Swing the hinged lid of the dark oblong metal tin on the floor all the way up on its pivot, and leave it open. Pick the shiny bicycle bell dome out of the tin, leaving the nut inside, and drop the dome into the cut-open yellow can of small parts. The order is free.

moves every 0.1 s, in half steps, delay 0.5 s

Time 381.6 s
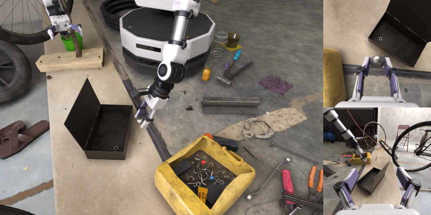C544 R408592445550507414414493450096e371512513 L490639372457589484447489584037e530529427

L589508430490462496500
L591512430488462495500
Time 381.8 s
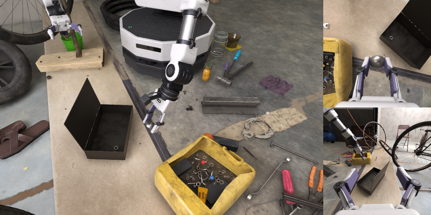C544 R408592445550507414414493450096e371512513 L496638367461590480439491578037e533529427

L589516432486464497500
L585518434484466497500
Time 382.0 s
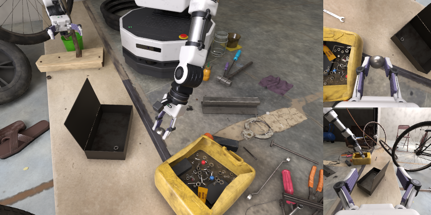C544 R408592445550507414414493450096e371512513 L508638358468591473426494567037e540531424

L581516438484468499500
L562512451486474499500
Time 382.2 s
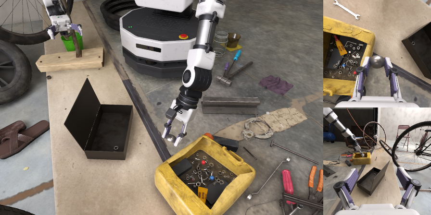C544 R408592445550507414414493450096e371512513 L517639351473590467418497557037e544534423

L546508466490482500500
L525504483494490498500
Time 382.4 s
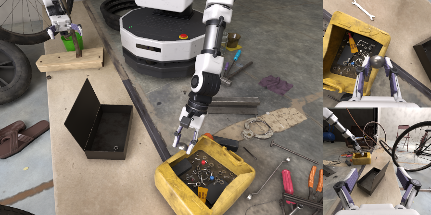C544 R408592445550507414414493450096e371512513 L523640346477590462413499549037e546535422

hold
hold
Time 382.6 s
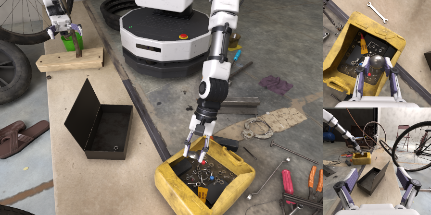C544 R408592445550507414414493450096e371512513 L533643338483587454407502537037e551543421

hold
L500514498
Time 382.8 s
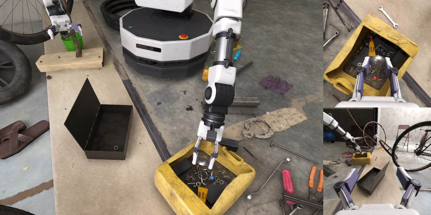C544 R408592445550507414414493450096e371512513 L538644334487585450405503530037e553546421

L498534496
L498562492
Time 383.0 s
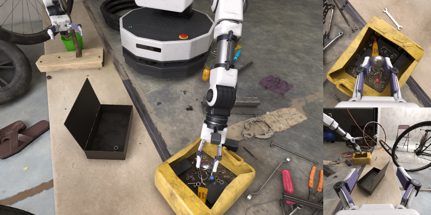C544 R408592445550507414414493450096e371512513 L539644333488585449404504529037e553547421

L497570488
L496568490
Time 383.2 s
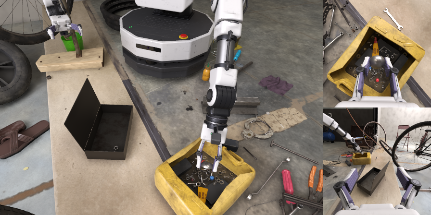C544 R408592445550507414414493450096e371512513 L540644333488585449404504529037e553547421

L496550494
L500526498
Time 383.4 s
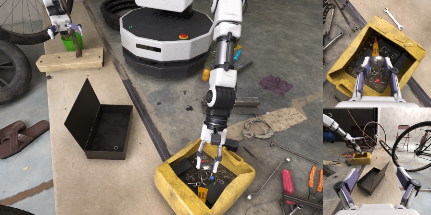C544 R408592445550507414414493450096e371512513 L539648333488585449404504529037e552551421

hold
hold
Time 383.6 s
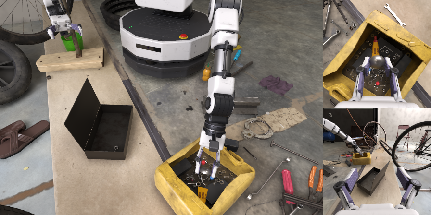C544 R408592445550507414414493450096e371512513 L539653332488586450404504529037e552556421

hold
hold
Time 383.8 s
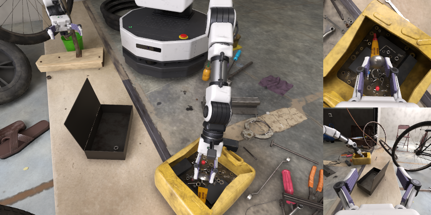C544 R408592445550507414414493450096e371512513 L539661330488585449404504529037e552574425

hold
L500496504
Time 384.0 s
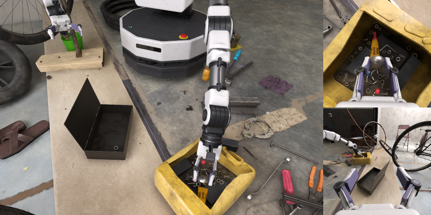C544 R408591445550507414414493450096e371512513 L539662330488585449404504529037e552577426

hold
L500494504
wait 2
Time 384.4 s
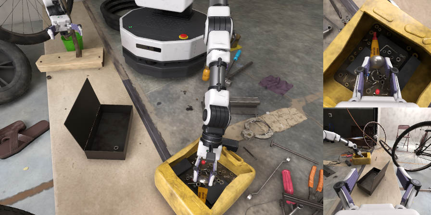C544 R408592445550507414414493450096e371512513 L539662330488585449404504529037e552577426

hold
L502498504500500500519
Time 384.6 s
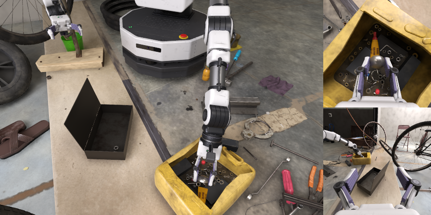C544 R408592445550507414414493450096e371512513 L539662330488585449404504529037e552576426

hold
hold
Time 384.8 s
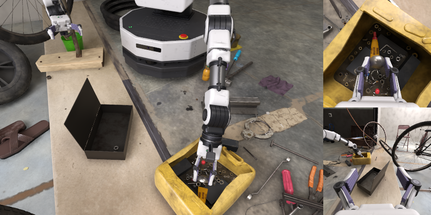C544 R408592445550507414414493450096e371512513 L539662330488585449404504529037e552575426

L500498502
L500496502
L502482504
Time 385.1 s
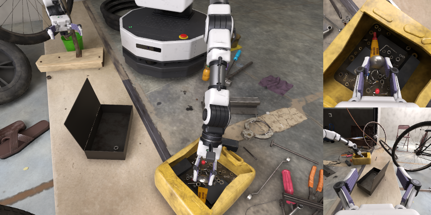C544 R408592445550507414414493450096e371512513 L539662330488585449404504529037e552575426

L502464508
L503436512
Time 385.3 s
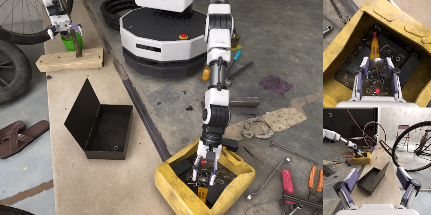C544 R408592445550507414414493450096e371512513 L539662331488585449404504529053e552574426

L503418518
L505402520
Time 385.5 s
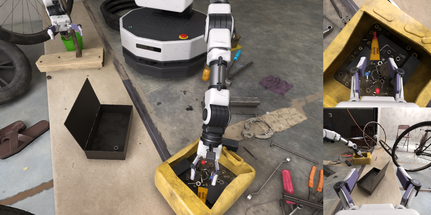C544 R408592445550507414414493450096e371512513 L539662330488585449404504529056e552575426

L505398524
L505400522
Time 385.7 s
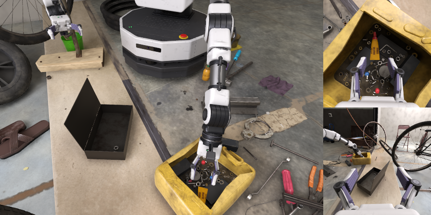C544 R408592445550507414414493450096e371512513 L539661331488585449404504529056e552572425

L505408520
L505428516
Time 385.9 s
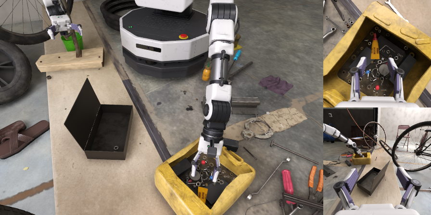C544 R408592445550507414414493450096e371512513 L539656332488585448404504529056e552562422

L503450512
L502474506
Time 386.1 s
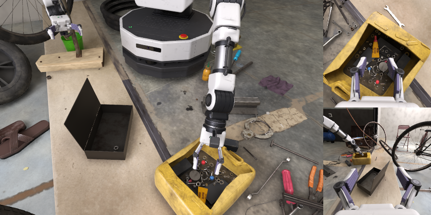C544 R408592445550507414414493450096e371512513 L540644334488585448404504529056e554541421

hold
hold
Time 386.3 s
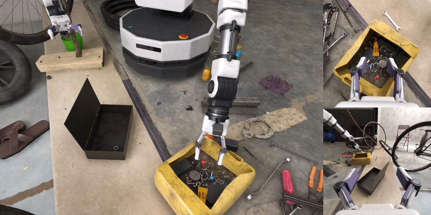C544 R408592445550507414414493450096e371512513 L540636336488585448404504529056e554536421

hold
hold
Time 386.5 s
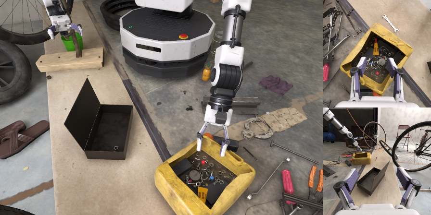C544 R408591445550507414414493450096e371512513 L541628338488585448404504529056e556527422

hold
L500500498
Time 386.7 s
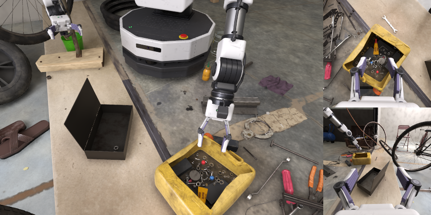C544 R408592445550507414414493450096e371512513 L541625338488585449404504529056e557524423

hold
hold
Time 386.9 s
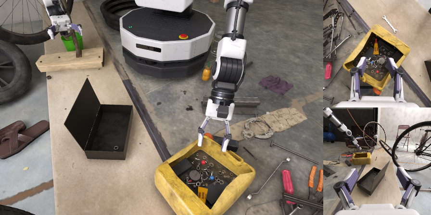C544 R408592445550507414414493450096e371512513 L541625338488585449404504529056e557524423

hold
hold
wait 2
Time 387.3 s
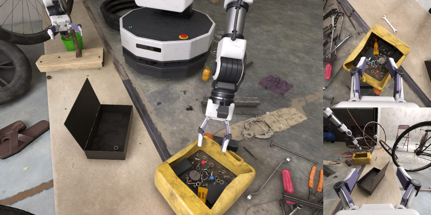C544 R408592445550507414414493450096e371512513 L541625338488585449404504529056e557525423

hold
hold
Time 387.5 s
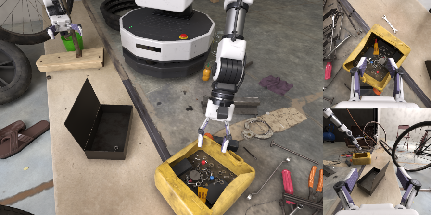C544 R408592445550507414414493450096e371512513 L541625338488585449404504529056e557525423

hold
hold
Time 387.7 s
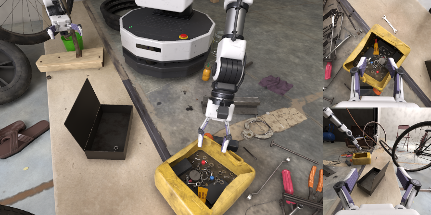C544 R408592445550507414414493450096e371512513 L541625338488585449404504529056e557525423

hold
hold
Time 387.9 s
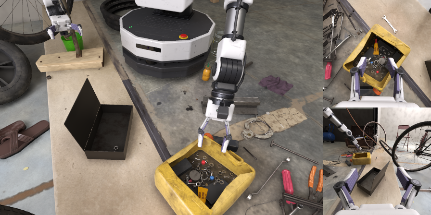C544 R408592445550507414414493450096e371512513 L541625338488585449404504529056e557525423

hold
hold
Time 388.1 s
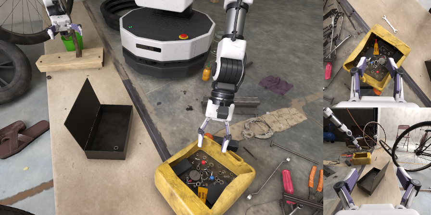C544 R408592445550507414414493450096e371512513 L541625338488585449404504529056e557525423

done
